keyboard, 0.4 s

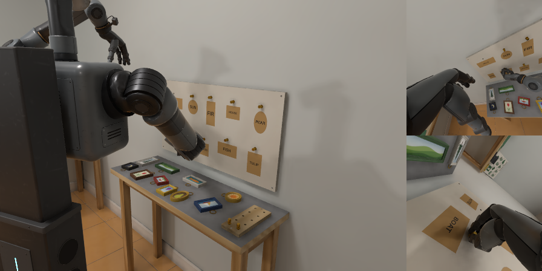R -93 365 1435, 62 1 79, -79 0 62, 0, tips 16 40 122, 24 57 125, 6 55 124, -14 43 57. L -373 10 1233, 0 100 0, -33 0 -94, 96, tips 17 13 122, 29 -106 123, 6 -107 125, -18 -107 121. Base. Camera 596, 1 26 96, 100 -2 0

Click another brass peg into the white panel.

R> a16 r3 s8 q1 z3 thumb -6 -37 20 index 2 24 11 middle 0 19 9 B 1 0 -0.3
